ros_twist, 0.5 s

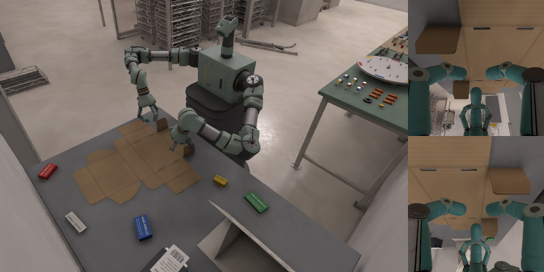R 458 -102 108, 2 41 -91, -84 51 21, 32, tips 0 -24 133, 21 12 133, -21 12 132. L 474 115 107, -3 -42 -91, 90 39 -21, 32, tips 0 24 133, 20 -12 133, -21 -12 132. Base. Camera 1033 838 976, -54 -51 -67, -72 69 5

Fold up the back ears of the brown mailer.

right_twist: {linear: {x: 0.166, y: -0.115, z: -0.059}, angular: {x: -0.33, y: 0.01, z: -0.01}}
right_gripper: {position: 0.032}
right_thumb: {thumb_x: 0.000, thumb_y: 0.000, thumb_z: 0.000}
right_index: {index_x: 0.000, index_y: 0.000, index_z: 0.000}
right_middle: {middle_x: 0.000, middle_y: 0.000, middle_z: 0.000}
left_twist: {linear: {x: 0.179, y: 0.100, z: -0.058}, angular: {x: 0.34, y: -0.02, z: -0.02}}
left_gripper: {position: 0.032}
left_thumb: {thumb_x: 0.000, thumb_y: 0.000, thumb_z: 0.000}
left_index: {index_x: 0.000, index_y: 0.000, index_z: 0.000}
left_middle: {middle_x: 0.000, middle_y: 0.000, middle_z: 0.000}
cmd_vel: {linear: {x: 0.000, y: 0.000}, angular: {z: 0.000}}
